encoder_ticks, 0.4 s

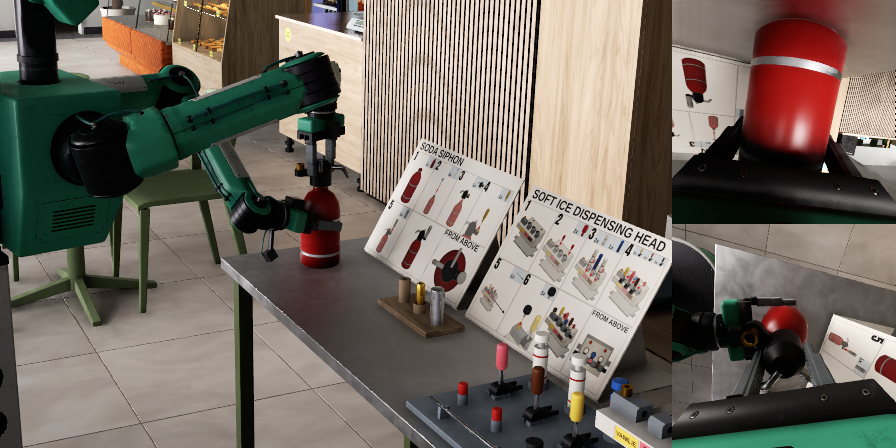R joints 107 12 -110 70 -69 81 -49, 687 -30 1028, 0 0 -100, 98 22 0, 49. L joints 92 4 -127 94 13 -82 126, 696 -29 901, 96 3 -27, -2 100 1, 89. Torso joints 620. Base. Camera -663 -1929 1624, 56 77 -30, 81 -59 1
3266,2185,800,2850,1265,2969,1493,49,3097,2091,601,3120,2191,1114,3482,89,620,0,0,2048

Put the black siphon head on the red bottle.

3298,2170,738,2848,1320,2937,2045,39,3095,2091,600,3119,2188,1114,3485,79,621,0,0,2048
